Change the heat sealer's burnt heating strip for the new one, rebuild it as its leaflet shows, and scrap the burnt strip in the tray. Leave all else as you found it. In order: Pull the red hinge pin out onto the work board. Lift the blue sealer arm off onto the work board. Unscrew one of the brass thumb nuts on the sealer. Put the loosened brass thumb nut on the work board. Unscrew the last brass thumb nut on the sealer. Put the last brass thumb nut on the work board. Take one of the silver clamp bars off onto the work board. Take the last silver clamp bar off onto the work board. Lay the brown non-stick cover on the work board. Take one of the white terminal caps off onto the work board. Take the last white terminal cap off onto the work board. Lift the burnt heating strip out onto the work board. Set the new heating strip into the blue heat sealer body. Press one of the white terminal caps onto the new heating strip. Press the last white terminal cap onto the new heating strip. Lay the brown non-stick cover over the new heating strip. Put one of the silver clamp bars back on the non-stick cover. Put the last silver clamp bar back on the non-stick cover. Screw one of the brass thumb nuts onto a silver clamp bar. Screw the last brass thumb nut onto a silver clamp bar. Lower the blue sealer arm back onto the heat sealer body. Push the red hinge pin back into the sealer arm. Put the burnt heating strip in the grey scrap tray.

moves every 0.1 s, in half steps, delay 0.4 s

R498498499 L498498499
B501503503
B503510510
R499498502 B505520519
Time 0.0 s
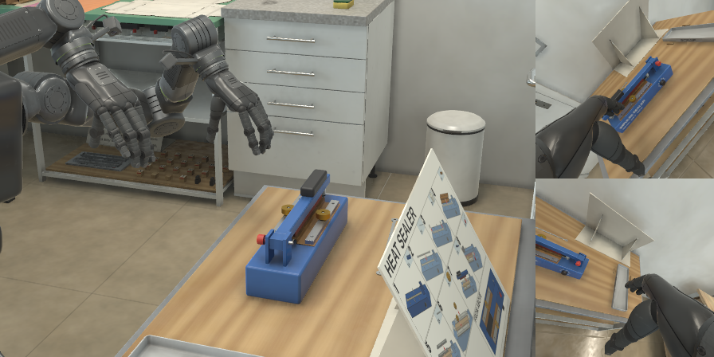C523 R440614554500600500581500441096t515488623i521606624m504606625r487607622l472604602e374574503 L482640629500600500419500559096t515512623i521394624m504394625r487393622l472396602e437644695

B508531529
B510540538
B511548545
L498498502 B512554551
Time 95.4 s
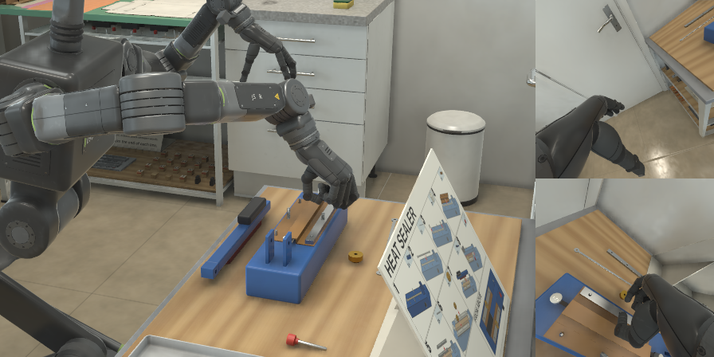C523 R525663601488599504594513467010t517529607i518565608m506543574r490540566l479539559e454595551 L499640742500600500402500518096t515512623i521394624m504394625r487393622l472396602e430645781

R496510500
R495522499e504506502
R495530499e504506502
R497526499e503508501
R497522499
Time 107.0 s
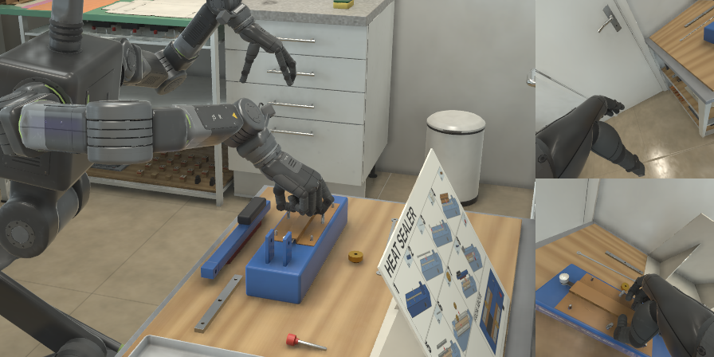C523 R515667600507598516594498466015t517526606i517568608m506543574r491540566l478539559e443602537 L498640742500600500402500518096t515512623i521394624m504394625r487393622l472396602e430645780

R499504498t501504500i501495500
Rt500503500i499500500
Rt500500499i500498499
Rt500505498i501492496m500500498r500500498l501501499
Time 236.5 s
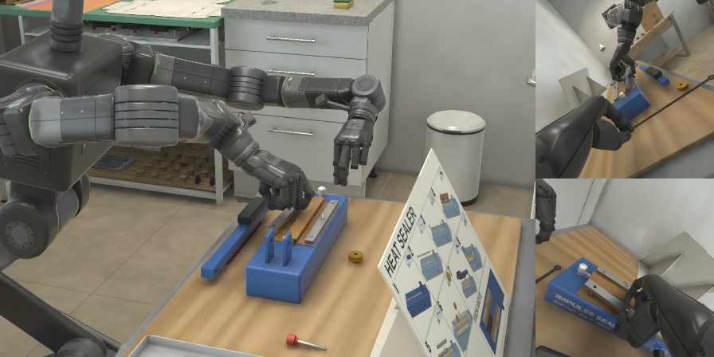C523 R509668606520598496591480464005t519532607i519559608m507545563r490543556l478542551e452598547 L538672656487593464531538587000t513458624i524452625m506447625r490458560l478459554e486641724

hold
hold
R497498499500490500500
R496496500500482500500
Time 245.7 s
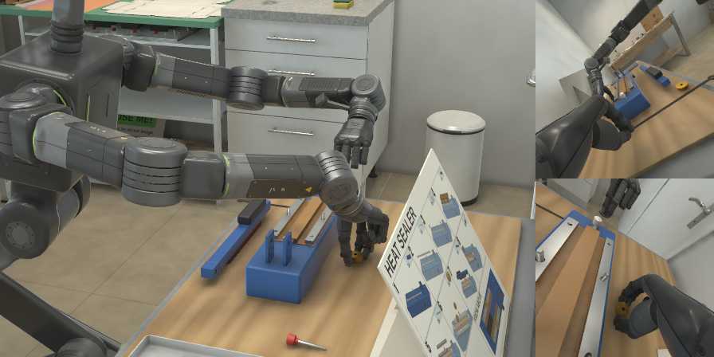C523 R539682590500600500564500577025t515525625i524566625m506564625r490540566l478539559e453620545 L538671656487593464531538587000t513458624i524453625m506447625r490458560l478459554e486641725

R497494502500498500500t500514496i499496498m500495497r500500497l501500497
R495478503m500495498
R486452508500492500500t501512497r500500497
R474426515500484500500i499495498r500500497l501500498
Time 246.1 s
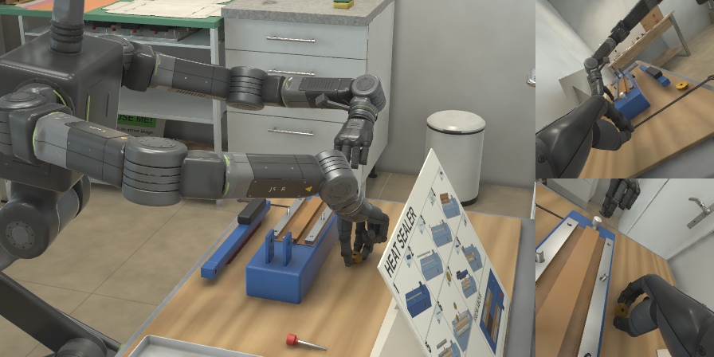C523 R539682590500600500564500577022t515525625i524563626m506562626r490540566l478539559e453620545 L538671656487593464531538587000t513458624i524453625m506447625r490458560l478459554e486641725

R464412521500478500500i499494499m500494498l500500498e490462492
R461414525500476500500r500500497l500500498e491462493
R469432518500480500500r500500497l500500498e494468497
R478456513500486500500
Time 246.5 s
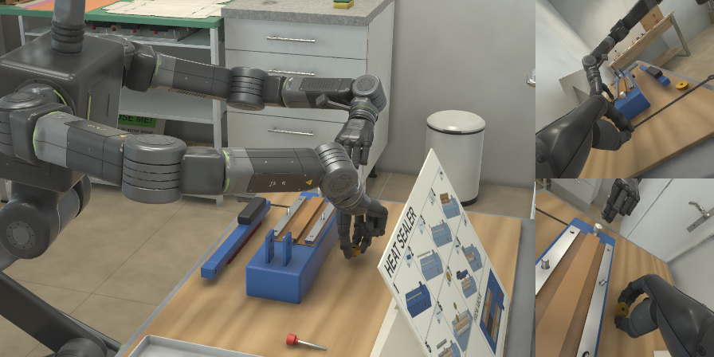C523 R538677591499600500561501579020t515528624i524564625m506562625r491540563l479539556e453619545 L538671656487593465531538587000t513458624i524453625m506447625r490458560l478459554e486641725

R486470508500490500500i499494498r499501497l500501498
R484474509500492500500
R483476510500490500500
R479482512501488502500
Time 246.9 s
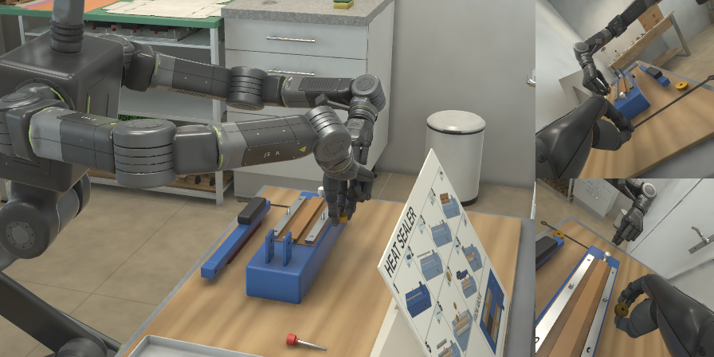C523 R531662595500600500549500587020t515528624i524564626m506562626r491540559l479539554e451611543 L538671656487593464531538587000t513458624i524453625m506447625r490458560l478459554e486641725

R476492514501486502500r500502499l500501499
R474496515500484500500
R478500513500486500500
R484506509500490500500
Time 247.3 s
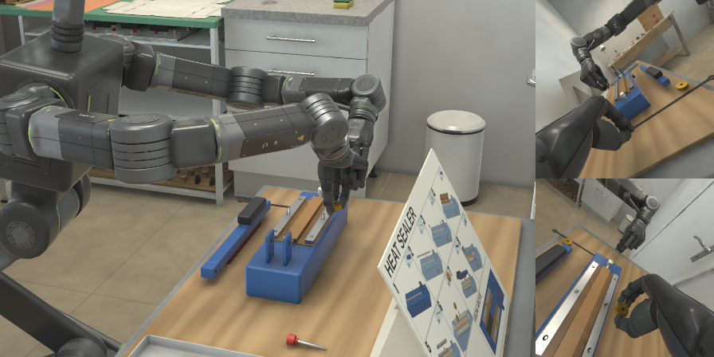C523 R529658596500600499543500590020t515528624i524563625m506562625r490541557l479540552e450609542 L538671656487593464531538587000t513458624i524453625m506447625r490458560l478459554e486640725

R491508505
R495504503500498500500
hold
hold
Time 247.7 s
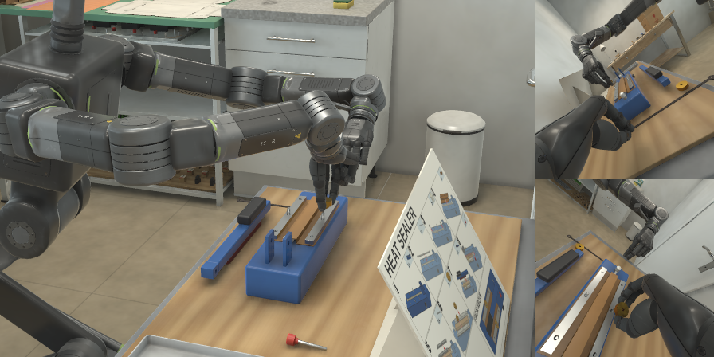C523 R525658599500600500535500594020t515528624i524563625m506562625r490542556l478541551e450610542 L538671656487593464531538587000t513458624i524452625m506447625r490458560l478459554e486640725

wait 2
R498504501503500498500
R498508501505500497500
R497512499
R497512499
R497514502
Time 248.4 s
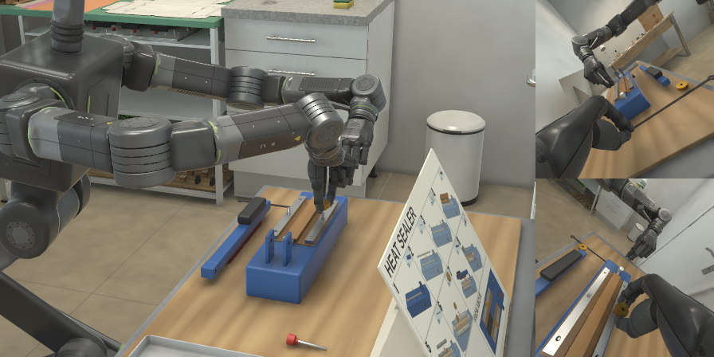C523 R524659600500600500533500594020t515528624i524563625m506562625r490542556l478541551e450611541 L538671656487593464531538587000t513458624i524452625m506447625r490458560l478459554e486640725

R497516502500502500500
R498516501500518500500e490496492
R497506499500538500500
R496498500500550500500t503511498r500501499l500501500
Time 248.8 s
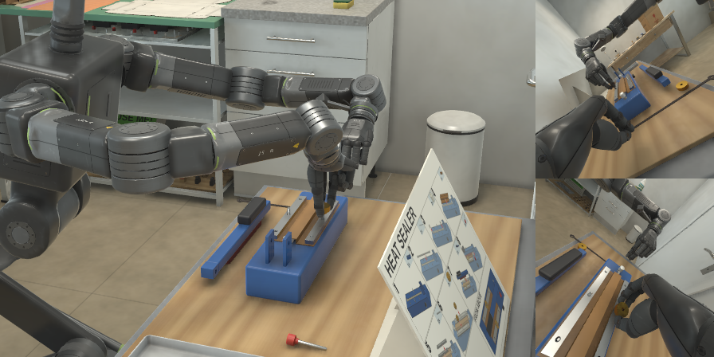C523 R524661600501600502533498594020t515528624i524563625m506562625r490542556l478541551e449613541 L538671656487593465531538587000t513458624i524452625m506447625r490458560l478459554e486640725

R496498500500550500500t503509499i499495499
R496498500500532500500t503510498 Li500498500
Ri499494498
R496498500500504500500m500493497
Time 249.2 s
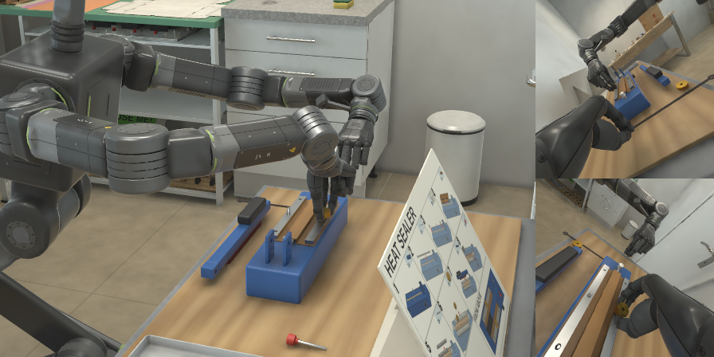C523 R524664600501600502543498590020t515528624i524563625m506562625r490542556l478541551e447612539 L538671656487593464531538587000t513458624i524452625m506447625r490458560l478459554e486640725

Rt503510498
hold
hold
R496498500502500499500t502505499i500497499m500496499
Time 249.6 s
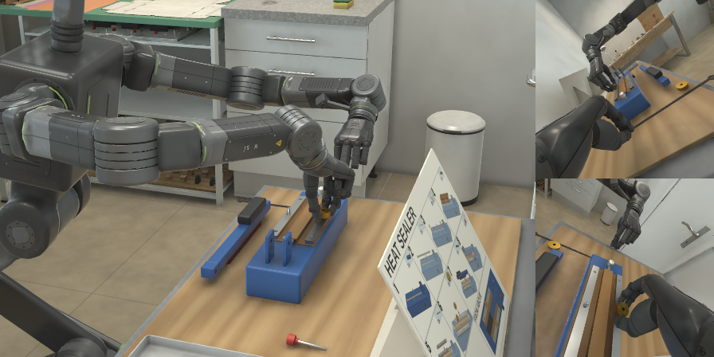C523 R524663600502600502563497578020t515528625i523563626m506562626r490543556l478542551e445608537 L538671656487593464531538587000t513458624i523452625m506447625r490458560l478459554e486640725

R496496500505500497500t500500499i500499500m500499500
R495496499510500494500t500499500i500501500m500501500 Li501498500
R495496499513500490500t500498500i500502500m500502500
R499492503515500486500t500498500i500502500m500502499
R503490512515498486500t500497500i500503500m500502499
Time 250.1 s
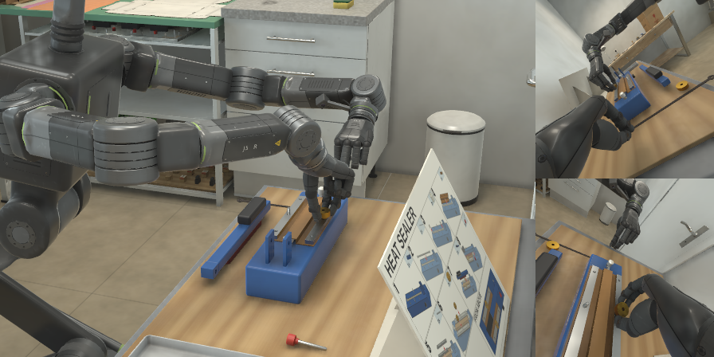C523 R524663600502600503564497577021t515528625i524564625m507563626r490543556l478542551e444608536 L538671656487593464531538587000t513458624i523452625m506447625r490458560l478459554e486640725

R502490527510500489500t501493500i500508500m500510499r500498504l501498502e500502500
R498494543506500494500t501491500i500510500m500512500l500499503
R506496550t502494499m500509500r500498507l501498505
R520498546t503499499l500499503
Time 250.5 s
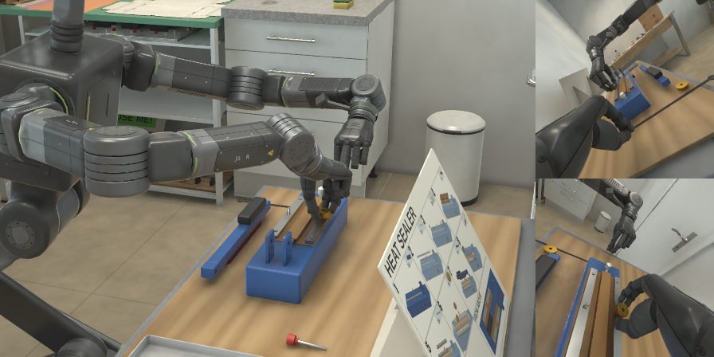C523 R524663600509599511563486576026t514524625i524566625m506565626r490543556l478542551e441611533 L538671656487593465531538587000t513458624i524452625m506447625r490458560l478459554e486640725

R534498526t503504499r500500503
R541498506t500509500r500500502l500500502
R537498480t496510500r500500502
R528498460t492509500r500500502
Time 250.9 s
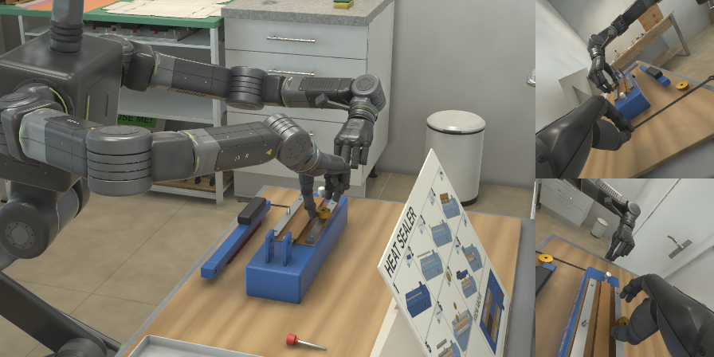C523 R525662607513598515562481576053t515509624i524576626m507576625r490541561l478540555e442611534 L538671656487593465531538587000t513458624i524452625m506447625r490458560l478459554e486640725

R504502451t489503500r500500502l500500502
R480504454t489496500e477502476
R460504472t492492501
R452502493t496488501l501499501
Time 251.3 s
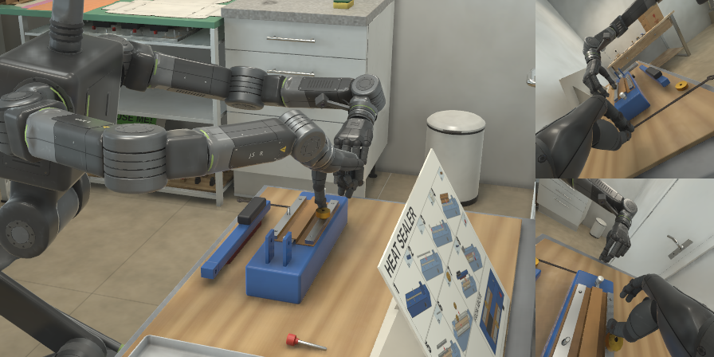C523 R532661609512598515563480575041t524520624i524576626m507576625r490541564l478540557e448612539 L538671656487593464531538587000t513458624i524452625m506447625r490458560l478459554e486640725

R457502518t500488502
R471500538t505491501
R494500545t508496501
R516498544t510501501
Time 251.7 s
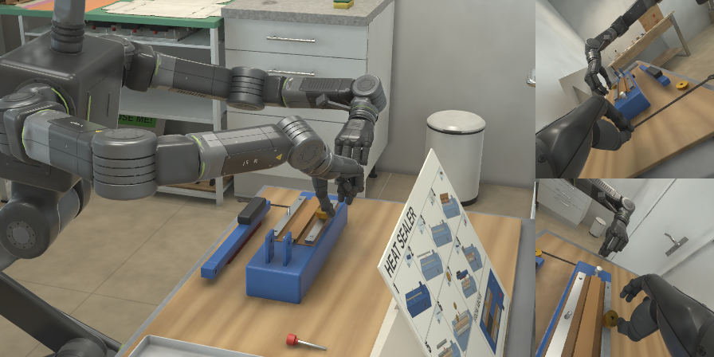C523 R529662601513598515563480575038t508523623i524576626m507576625r490541566l478540559e444613535 L538671656487593465531538587000t513458624i524452625m506447625r490458560l478459554e486641725

R534498526t509507501
R542500508t504512500
R538500482t499514500
R526500461t494512499e504508502
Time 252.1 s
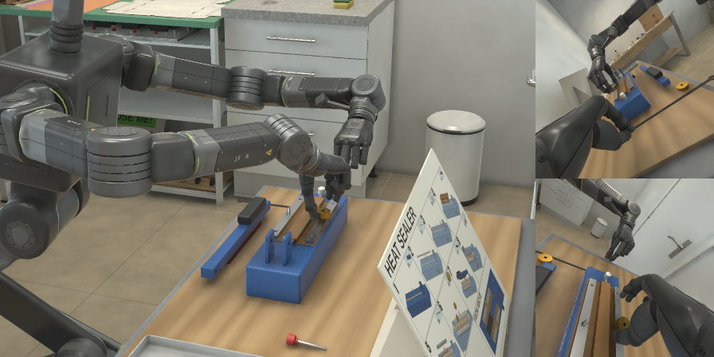C523 R525662607513598515562481576056t511505624i524576626m507576625r490541566l479539560e442611534 L538671655487593465531538587000t513458624i524452625m506447625r490458560l478459554e486640725

R504498451t492506500
R480502454t490499500
R461502474t491493501
R452502493t494487502
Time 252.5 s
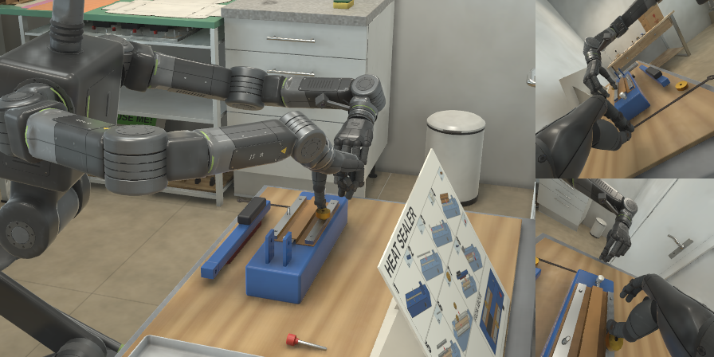C523 R532662609512598515563480575043t525519624i524576626m507576625r490541566l479539560e448613539 L538671656487593464531538587000t513458624i524452625m506447625r490458560l478459554e486640725

R457502518t500483502
R467502535t506483502
R491502547t512490502
R513500546t513498501
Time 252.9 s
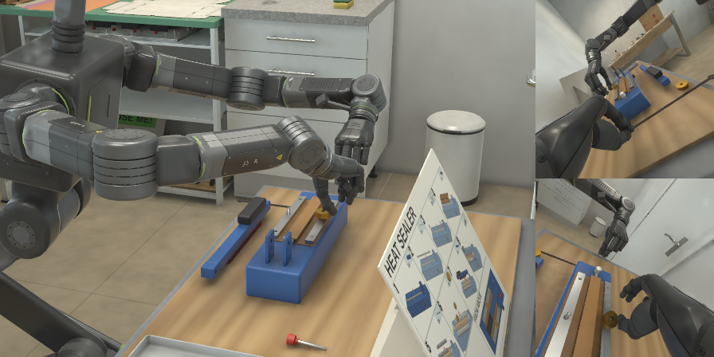C523 R530662602513598515562480575031t509530622i524576626m507576625r490541566l479539560e444613535 L538671656487593464531538587000t513458624i524452625m506447625r490458560l478459554e486641725

R533500529t510505501
R544500507t505510500
R537500485500500500500t502516500e517510518
R525500464t496514500e505508504
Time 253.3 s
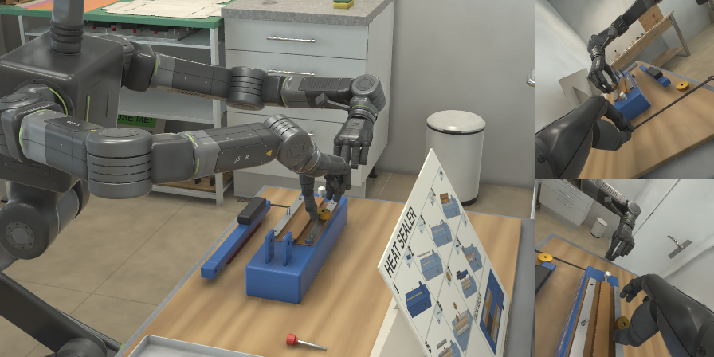C523 R525662607513598515562480576056t511505624i524576626m507576625r490541566l479539560e442612534 L538671655487593465531538587000t513458624i524452625m506447625r490458560l478459554e486641725

R505498453t488513500
R485500451t486504500
R463502468t488495501
R453500488t489486502
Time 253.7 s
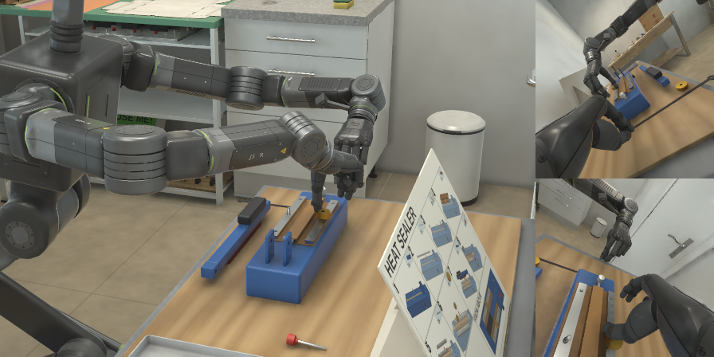C523 R531662609511598515563481576048t530513624i524576626m507576625r490541566l479539560e448613539 L538671656487593464531538587000t513458624i524452625m506447625r490458560l478459554e486640725

R454500513t495480503
R464504533t502476504
R486508543t507476504e520492518
R508512544t513482503e531496528
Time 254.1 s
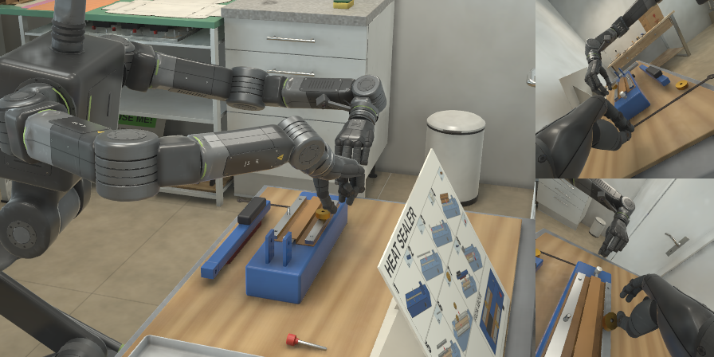C523 R530662602513598515563480575026t512536621i524576626m507576625r490541566l479539560e444613536 L538672656487593464531538587000t513458624i524452625m506447625r490458560l478459554e486640725

R529516529t518490503
R537518511t523499503
R532518488t526507503
R522520475t523515502
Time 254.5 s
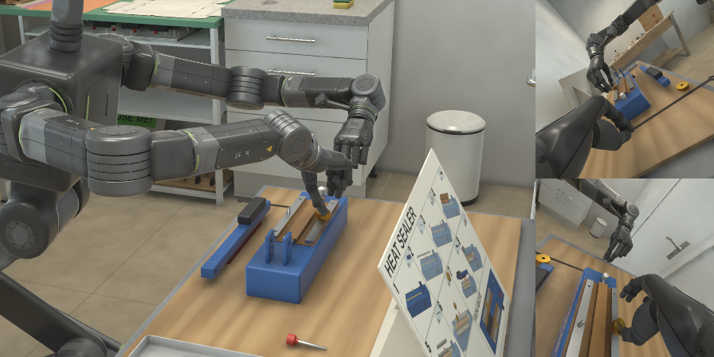C523 R526660606514598514562480576050t497511622i524576626m507576625r490541566l479539560e442611534 L538671655487593465531538587000t513458624i524452625m506447625r490458560l478459554e486640725

R511522479t517520500
Rt511523500
Rt506524499
Rt504525499
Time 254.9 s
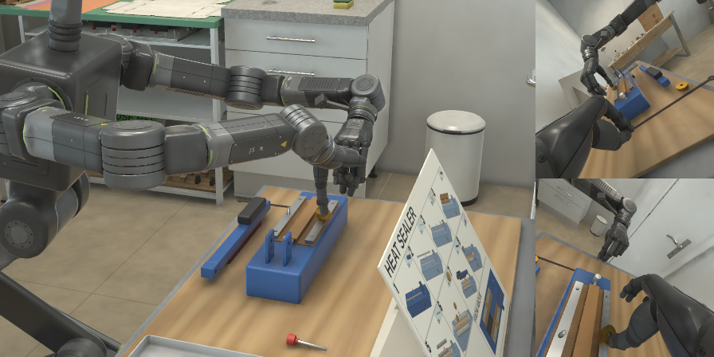C523 R532659606512598513563482576064t515497624i524576626m507576625r490541566l479539560e448611539 L538671656487593465531538587000t513458624i524452625m506447625r490458560l478459554e486640724

Rt503527498
Rt502529498
Rt501531497
Rt499532497
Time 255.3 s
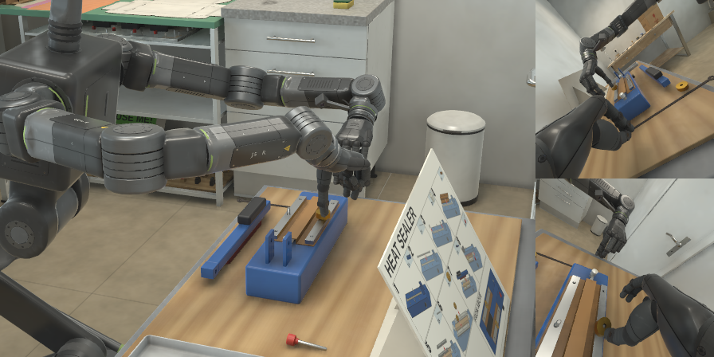C523 R533660603511599513562483576059t524503624i524576626m507576625r490541566l479539560e448612539 L538671655487593465531538587000t513458624i524452625m506447625r490458560l478459554e486640724

R500520507t498534496
R491520496t497536495
R478520487t496536495
R463518496t500527494
